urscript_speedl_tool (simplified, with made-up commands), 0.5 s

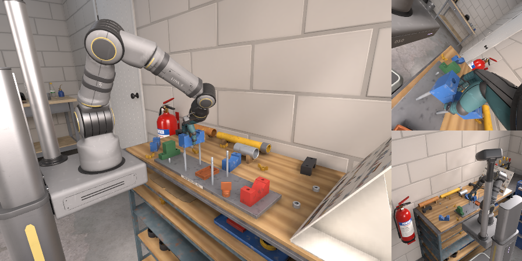R -30 267 770, 5 99 9, -55 -4 83, 31, tips 13 16 105, 19 58 105, 4 61 107. Base. Camera 411, -1 28 96, 100 4 0

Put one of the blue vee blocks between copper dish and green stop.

speedl(in_tool([0.000, -0.001, 0.011, 0.00, 0.00, 0.00]), a=5)
rq_move(204)
set_thumb([0.000, 0.000, 0.000])
set_index([0.000, 0.000, 0.000])
set_middle([0.000, 0.000, 0.000])
set_base([0.000, 0.000, 0.000])
